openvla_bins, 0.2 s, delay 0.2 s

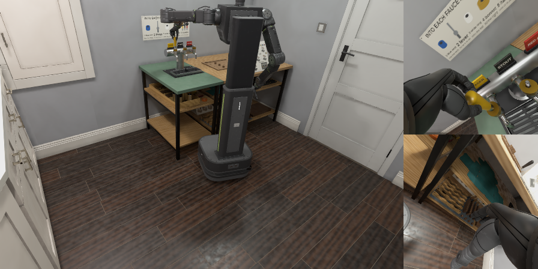R 479 -352 2153, 15 84 52, -40 -43 81, 81, tips 13 -10 103, 18 89 104, 3 90 105, -10 90 102, -24 88 86. L -237 -856 2088, -5 84 54, 65 44 -62, 22, tips 13 -21 105, 21 -55 105, 6 -56 105, -8 -34 50, -17 -33 45. Base. Camera 1515, 5 -84 -55

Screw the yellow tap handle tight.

128 128 128 128 128 128 255 128 128 128 128 128 128 128 128 128 128 128 128 128 128 128 127 128 128 125 195 171 21 128 123 126 127 130 127 127 130 127 128 127 127 128 128 128 128 128 128
